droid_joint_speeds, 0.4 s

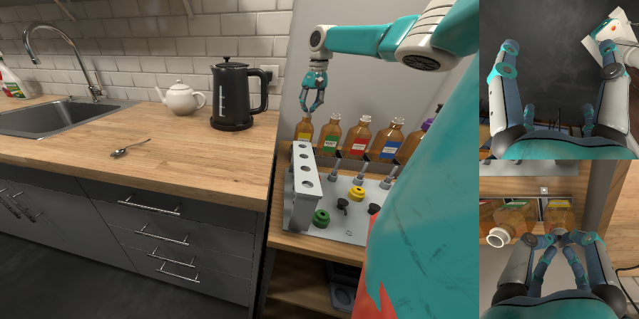R joints 23 70 -5 56 65 -93 -8, 383 -710 225, 0 -1 -100, 96 -28 1, 15, tips 0 -12 122, 14 0 121, 0 16 122, -14 0 121. L joints 66 59 -59 89 -96 92 -48, 507 315 290, 0 0 -100, 0 -100 0, 126, tips 0 73 123, 73 0 123, 0 -73 123, -73 0 123. Torso joints 560. Base. Head -47 33. Camera 137 -65 415, 57 -61 -54, -73 -68 0

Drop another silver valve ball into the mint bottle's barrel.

[0.00, 0.00, 0.00, 0.00, 0.00, 0.00, 0.00, 0.79, 0.000, -0.014, 0.001, 0.009, 0.000, 0.005, 0.000, 0.004, 0.002, -0.004, 0.000, 0.003, 0.00, 0.00, 0.00, 0.00, 0.00, 0.00, 0.00, 0.00, 0.000, 0.000, 0.000, 0.000, 0.000, 0.000, 0.000, 0.000, 0.000, 0.000, 0.000, 0.000, 0.000, 0.000, 0.000, 0.000, 0.00, 0.00]
